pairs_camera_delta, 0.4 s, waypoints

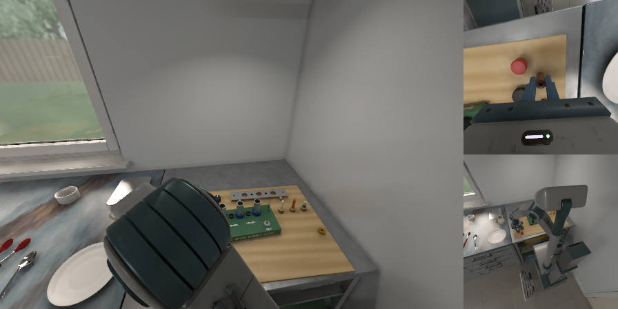R -244 360 580, 0 87 49, -100 3 -6, 19. Base. Camera 1538, 0 -88 -48

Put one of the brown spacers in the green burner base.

position x=+4 y=-22 z=-7 rotation rx=+0.0 ry=-0.6 rz=-0.4 grip=-19 | base forward=+0 left=+0 turn_left=+0.0
